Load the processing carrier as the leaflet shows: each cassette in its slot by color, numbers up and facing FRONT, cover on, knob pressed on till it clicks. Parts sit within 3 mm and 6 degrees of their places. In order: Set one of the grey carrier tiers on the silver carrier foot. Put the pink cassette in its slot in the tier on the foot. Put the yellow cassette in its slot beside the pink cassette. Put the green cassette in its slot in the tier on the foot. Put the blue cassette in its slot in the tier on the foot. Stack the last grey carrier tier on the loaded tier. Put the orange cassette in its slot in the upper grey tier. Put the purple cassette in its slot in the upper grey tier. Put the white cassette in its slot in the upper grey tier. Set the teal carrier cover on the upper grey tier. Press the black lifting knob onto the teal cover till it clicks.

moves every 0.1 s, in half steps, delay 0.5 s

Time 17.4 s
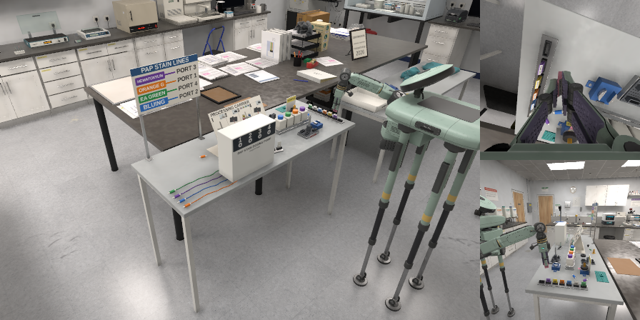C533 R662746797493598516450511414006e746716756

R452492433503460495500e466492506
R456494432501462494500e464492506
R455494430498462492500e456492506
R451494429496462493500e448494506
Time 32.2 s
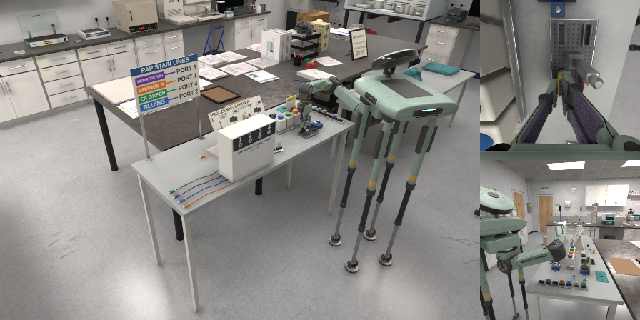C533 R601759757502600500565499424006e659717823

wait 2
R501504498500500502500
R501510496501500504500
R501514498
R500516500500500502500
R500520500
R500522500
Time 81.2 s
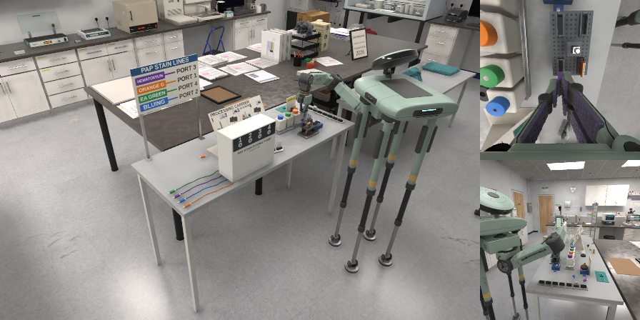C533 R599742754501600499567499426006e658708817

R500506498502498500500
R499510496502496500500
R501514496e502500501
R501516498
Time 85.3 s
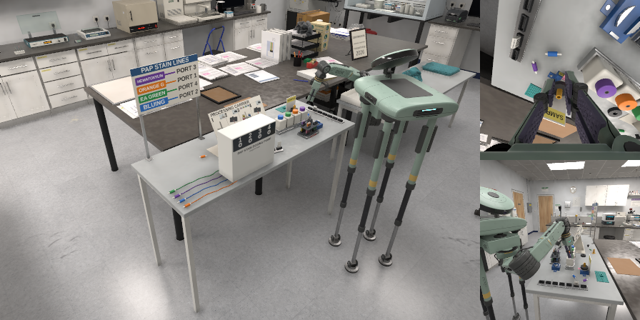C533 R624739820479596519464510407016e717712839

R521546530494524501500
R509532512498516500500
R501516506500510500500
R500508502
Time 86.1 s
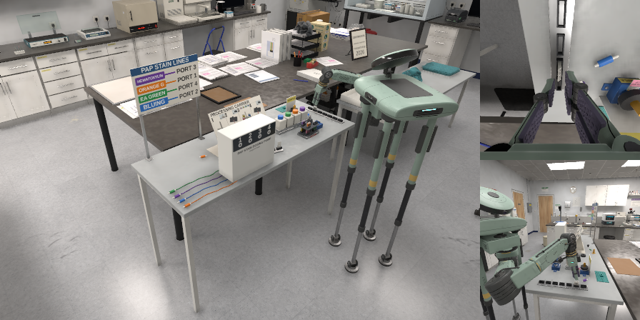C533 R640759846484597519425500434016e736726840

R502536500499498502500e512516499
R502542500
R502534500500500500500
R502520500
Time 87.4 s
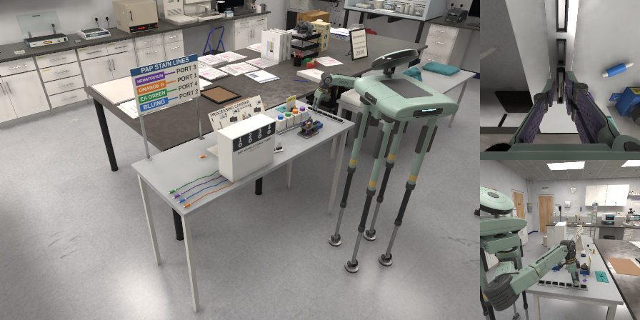C533 R640768846484597518425500434016e738730840

R500492500
R500478500
R500456500
R500438500
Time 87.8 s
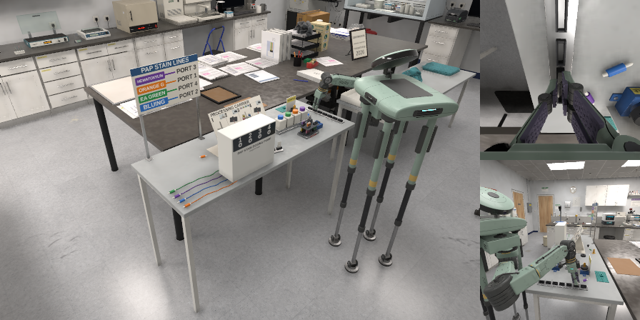C533 R640768846484597518425500434006e738730840

R501434494502492500500
R501446485504478499500e499476494
R500462471506468499500e503484495
R498470455508462500500e501492498
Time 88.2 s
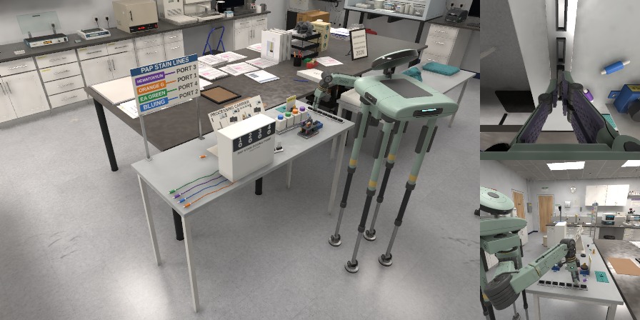C533 R640765846484597518425500434006e738729840

R498476445508462500500e500494498
R496480437508462498500
R493482436506464499500
R492484430506462499500
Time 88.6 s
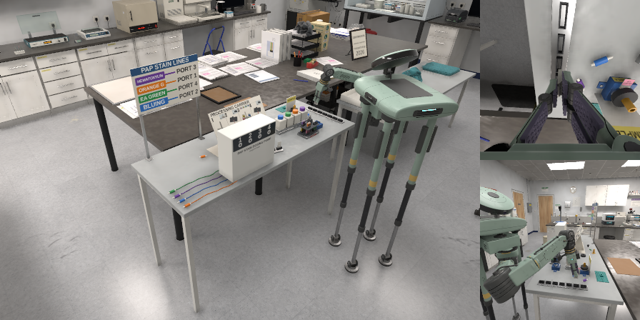C533 R641752844482597518432501427006e736723839

R492484430506462499500
R490486430505464497500
R486486429505464497500
R486488429505464495500e464482502
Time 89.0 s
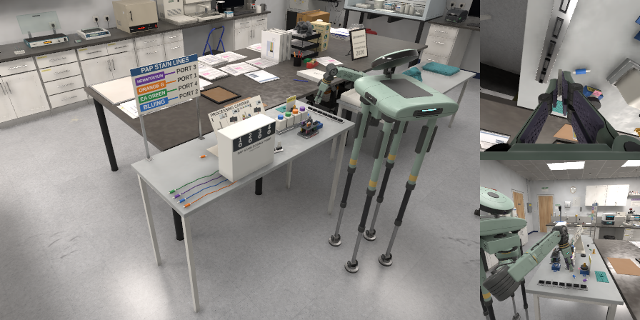C533 R640747831478596519455507411006e736722838

R485486427503462495500e457482502
R485486425501462496500e453486503
R483486428499462496500e449490503
R483488426497462495500e445488500
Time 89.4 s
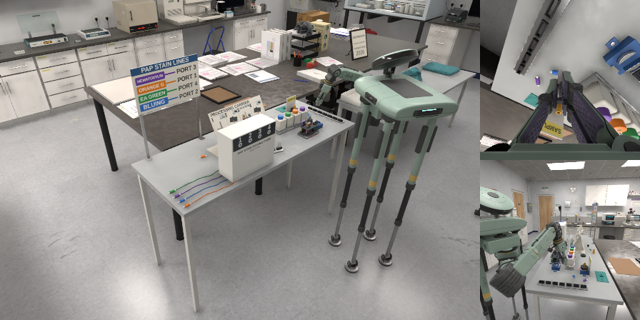C533 R638744816474595517481512403006e731721839

R482488424497462495500
R484488422494462493500
R485490425492464494500
R485494427490464494500
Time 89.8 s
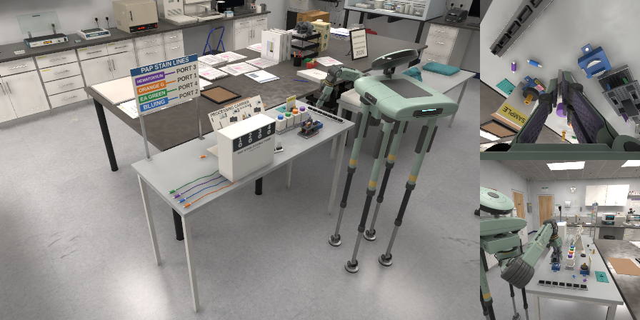C533 R635741800473596512509515402006e722717840

R484498430489464496500
R485502434488464494500
R483510444489466496500
R480522457489472498500e459524501
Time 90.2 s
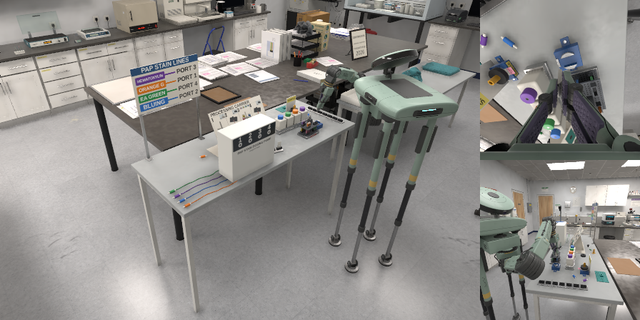C533 R632738784476597502537511408006e710714839

R478532468492482500500
R478536476496492499500
R481530482
R488516491
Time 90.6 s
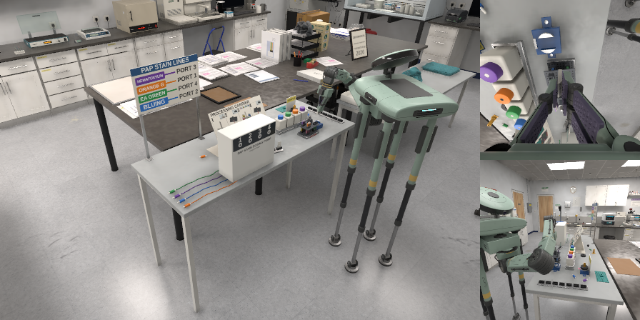C533 R628738770481598489560503420006e696715838

R495506497
hold
hold
hold
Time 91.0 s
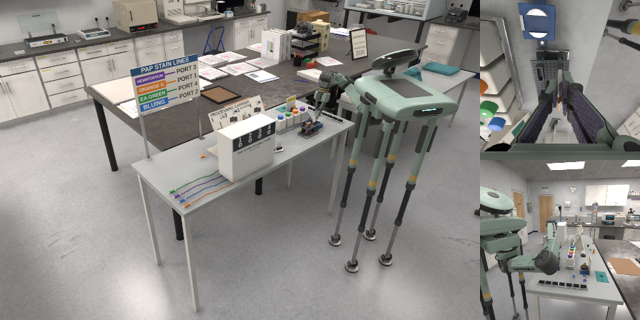C533 R624745763484597483569499427006e688720838

R501506498500500502500
R501510498503500503500
R502514500
R502516500
R500520500
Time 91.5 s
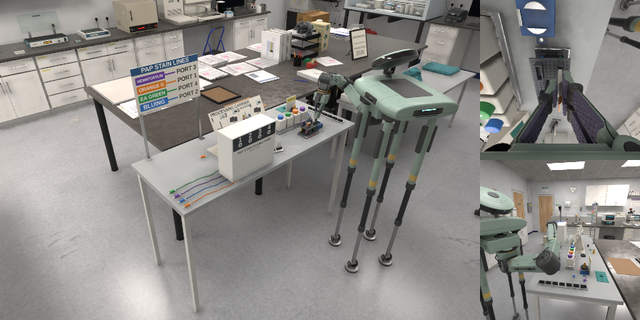C533 R623746762483597483569499427006e686720838

R500522500
R500516500
hold
hold
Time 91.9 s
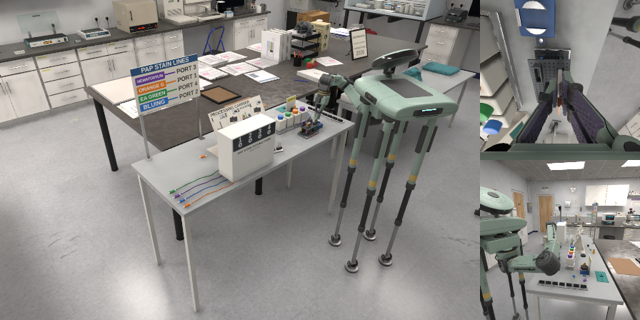C533 R623748762482597484569501427006e687721838

R500500500500502500528
hold
hold
hold
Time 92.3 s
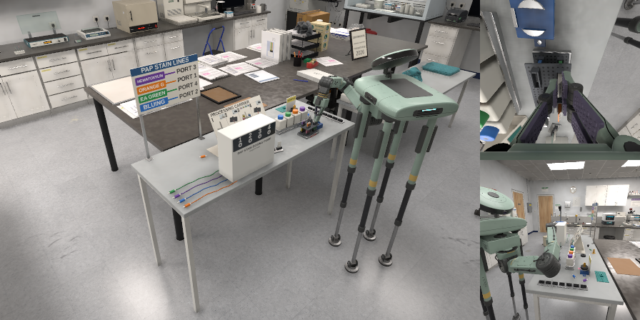C533 R623752762482597484569501427006e687723839

hold
hold
hold
hold
R500496500
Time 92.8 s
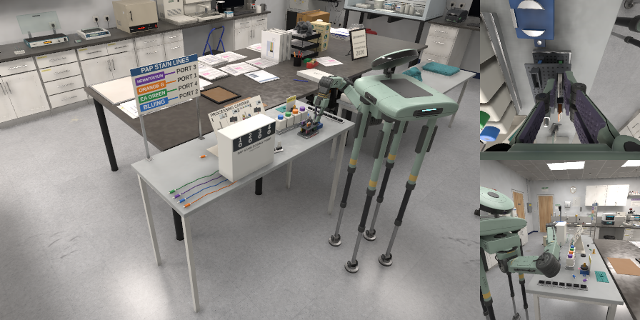C533 R623752762482597484568501427016e687723839

R503474503500498500500
R510450510e511476495
R525436527502500501500
R531436546505502505500
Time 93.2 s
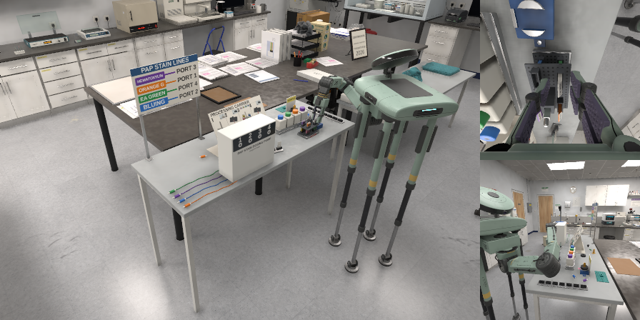C533 R623752762482597484568501427034e687723839

R497450566510502510500
R454466578515504513500
R428478580515506511500e499490496
R422484580514506509500e490488494
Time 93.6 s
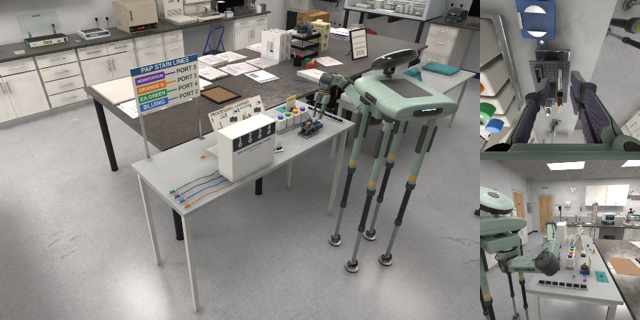C533 R626743765481597485568502427034e690719838

R418486581514504509500e482488492
R420486580514504509500e479488490
R423488584512504506500
R428488587509504504500
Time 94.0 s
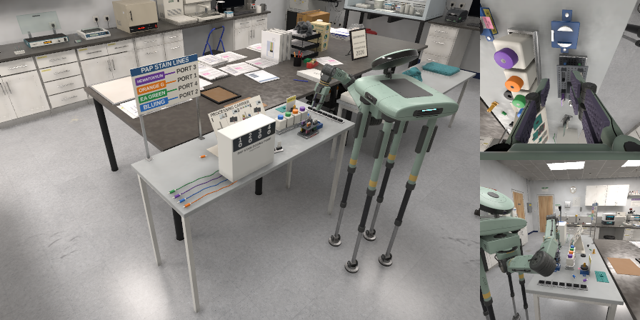C533 R621735778474596492566512426034e694718839

R433490593507504503500
R437494599502504501500e478498493
R443500599496504501500
R447502598492504502500
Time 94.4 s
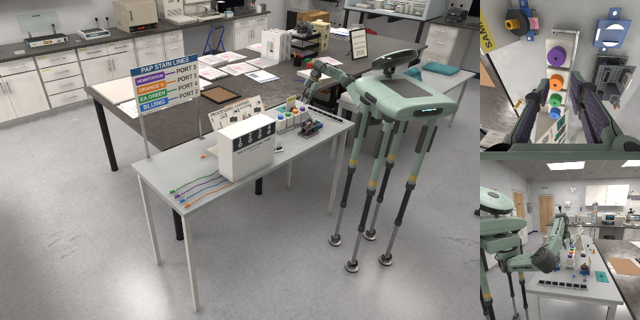C533 R604731795469595502563522426034e691716838

R447508600486502503500
R449512598482500502500e463516490
R462514575480500503500
R473508545482500502500
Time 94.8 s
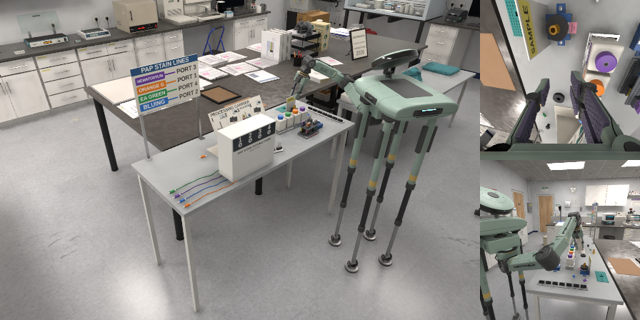C533 R591729815469595504561523424034e685716836

R487506522490500502500
hold
hold
hold
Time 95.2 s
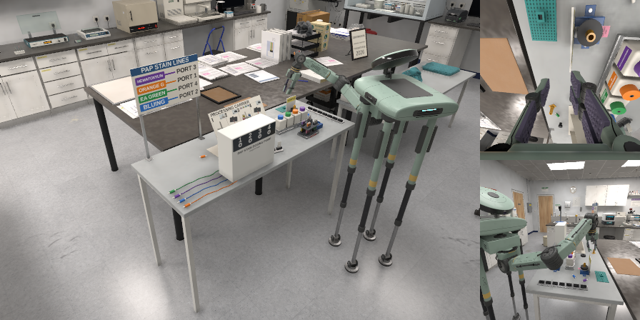C533 R580730835469595492561513422034e678719834

R502522518509502496504
R507546537516502488500
R512566553518502481500
R516576560519502477500
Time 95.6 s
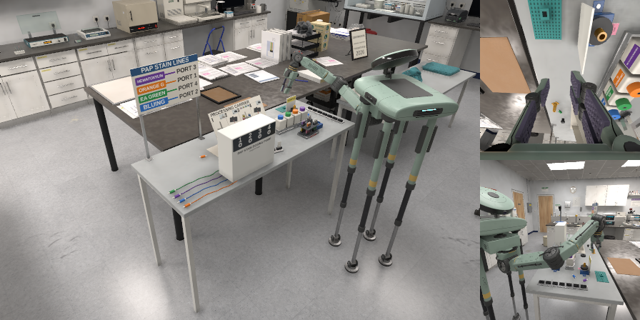C533 R578731839468594486561509421034e674720833

R517580564514500472500e477508491
R516574562507500470500
R512558544502500475500
R506544527498500482500
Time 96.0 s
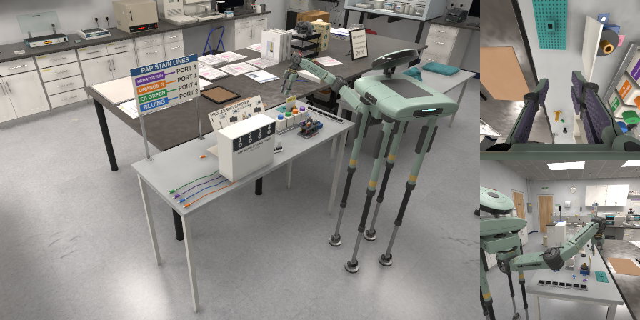C533 R579740846475597495561512421038e673722833

R503526514498502490500
R501514506501502494500
R500504502501500498500
hold
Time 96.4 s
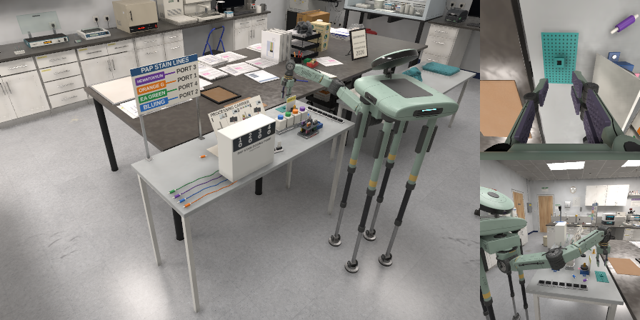C533 R582754857493600501562505422038e669724831

hold
hold
R502520500
R502540500
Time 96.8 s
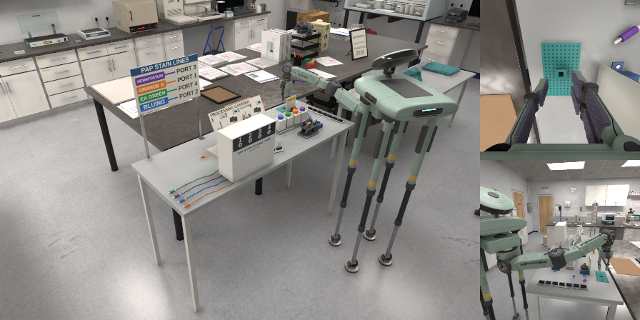C533 R583759860500600500562500422038e663726828

R502552500
R500546498
R500538500
R500532500e508512506
R500520500
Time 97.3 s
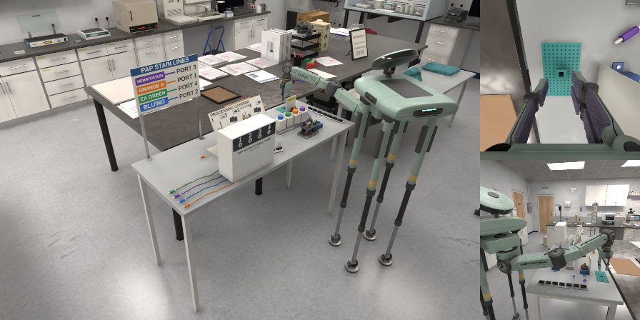C533 R583760860500600500562500422038e663726829

hold
hold
R500500500500500500462
hold
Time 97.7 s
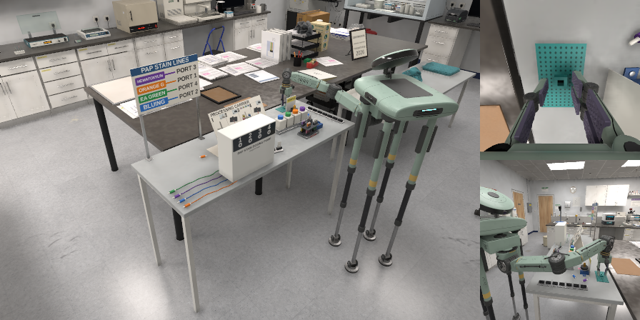C533 R583770860500600500562500422038e666732832

hold
hold
hold
hold
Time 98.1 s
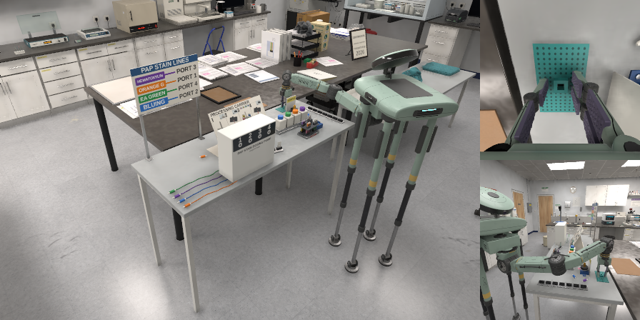C533 R583773860500600500562500422038e667733832

R500494500
R500468500
R500436500
R500414498502500501500
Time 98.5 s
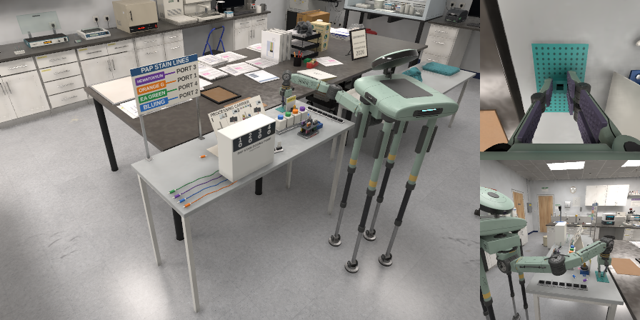C533 R583773860500600500562500422022e667733832

R499406496505498505500
R494402485510496510500e512446489
R491400471515494513500e519446494
R490402455518494514500e526450496
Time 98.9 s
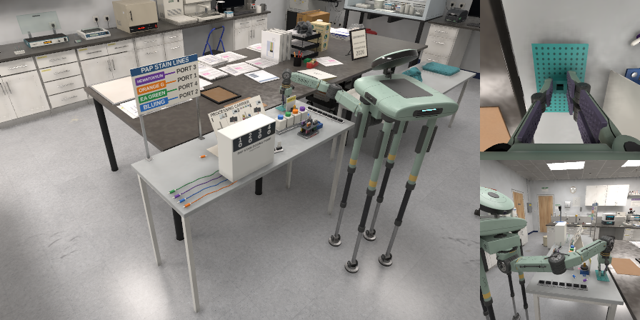C533 R583768860500600500562500422021e666732832

R490408447516494515500e521456495
R492418438511494514500e519460494
R494422430509494512500
R498430418507494513500
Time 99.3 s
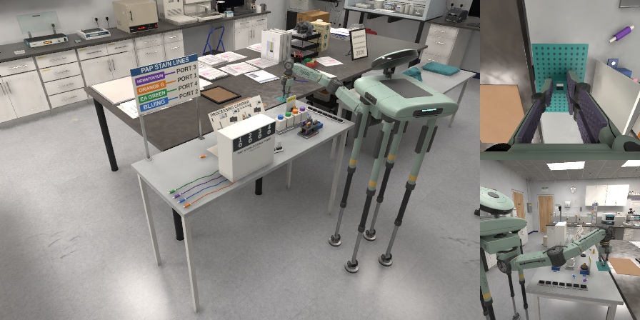C533 R582749858495600505563508423021e665722829

R502446411505494511500
R510462403502496510500e520482499
R520480399497496507500e521488503
R528498397493496506500e521500510
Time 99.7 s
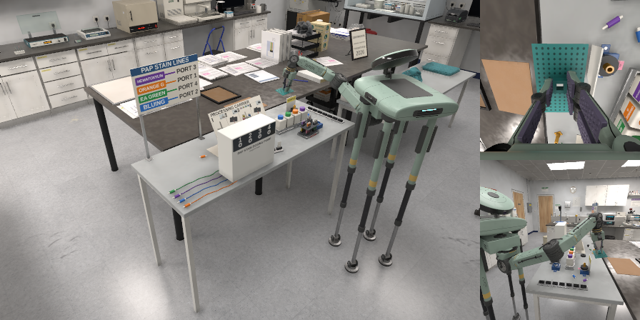C533 R580729846484597516565523428021e670712827

R535514402490498502500e518510514
R539524403487498499500e513514513
R543528404487498497500e507514511
R546528407486500493500e504512507
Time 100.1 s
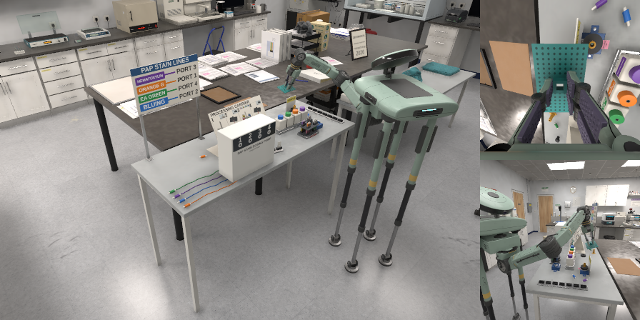C533 R582719826475595519565531431021e674707827

R548528407486500491500e499508504
R548522407487500489500e491502498
R547518403489502486500e484496491
R545510403490502484500e476488483
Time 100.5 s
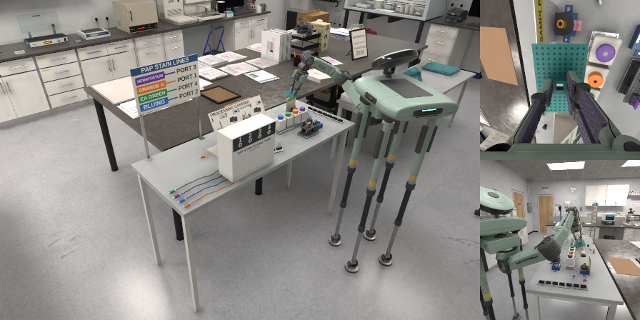C533 R590722804472595513566529430021e678707829

R546506399492502481500e470482476
R543508402493502477500e462478468
R539516411496502474500e457482465
R524528443497502480500e468496477
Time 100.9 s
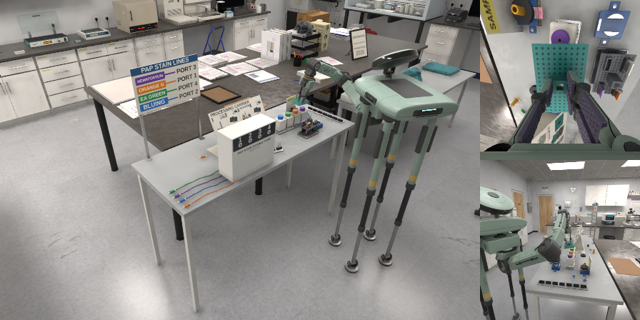C533 R600727785478597505567519428021e678709830

R509538475497502488500e483512496
R501530496e493514504
R498516500500500498500
R500506500
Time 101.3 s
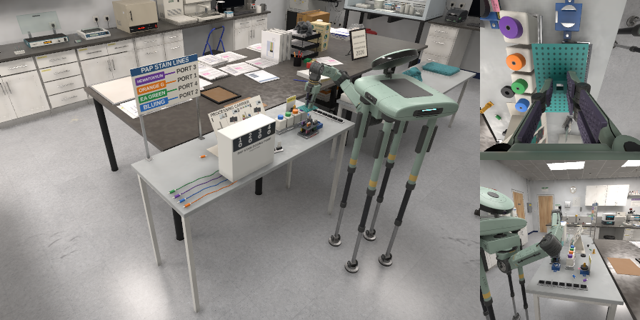C533 R610729764492600501567506426021e672705825

hold
hold
hold
R500510500
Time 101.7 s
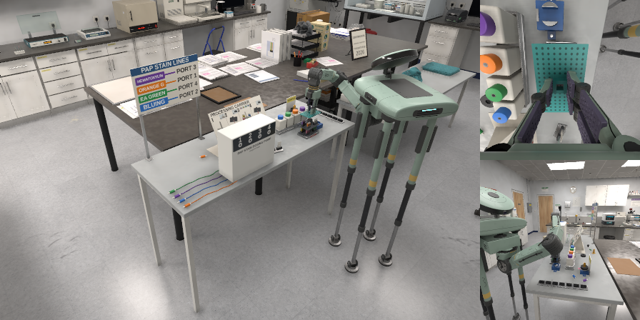C533 R612735759500600500567500426021e668705823

R501520498
R501526498498502500500
R500526500
R500528502
R500526500
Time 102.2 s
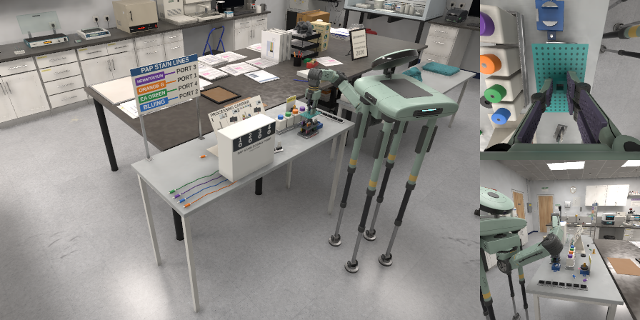C533 R612736759500600500567500426021e668706823

R500516500
R500504500
hold
hold
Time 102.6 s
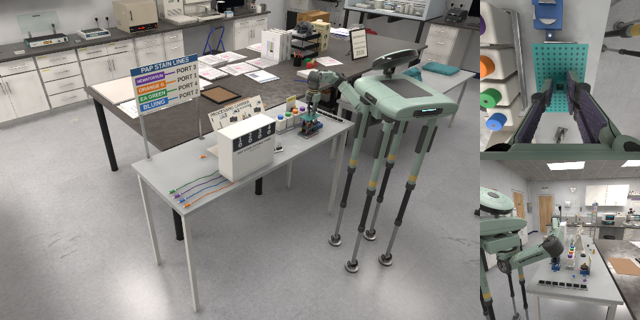C533 R612741758500600499566500425021e668708824

R500500500500500500525
hold
hold
hold
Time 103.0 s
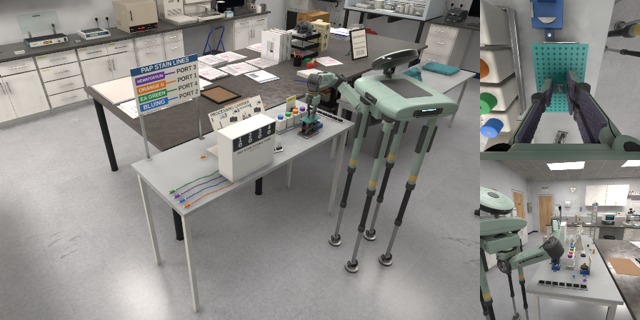C533 R612744758500600500566500425021e668710825

hold
hold
R500484500
R500454500e503474487
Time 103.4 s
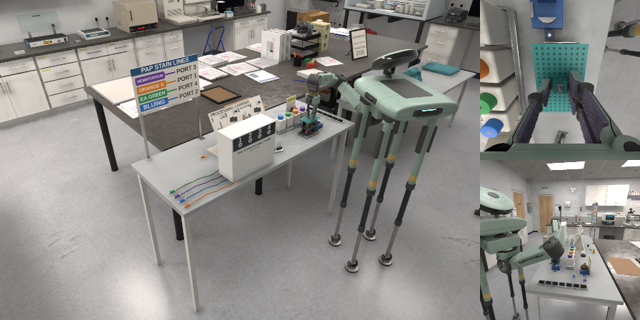C533 R612744758500600500566500425033e668710825

R506442519502506500500e519468494
R517456556504516501500e542480513
R526478586507526503500e565494532
R534494601507532503500e578502537
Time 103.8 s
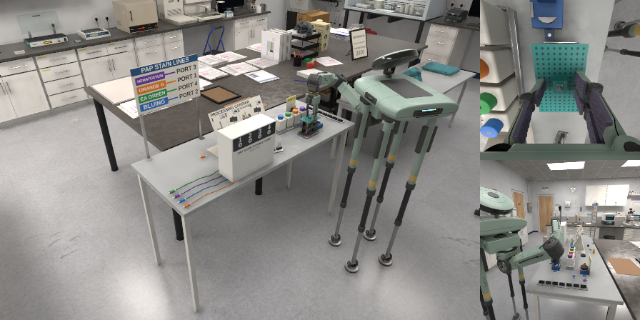C533 R612744759500600500566500425047e668710825

R538500604507534504500e585506538
R540504604509534504500e586508534
R542506603509534504500e584510528
R544508601509532504500e585514523
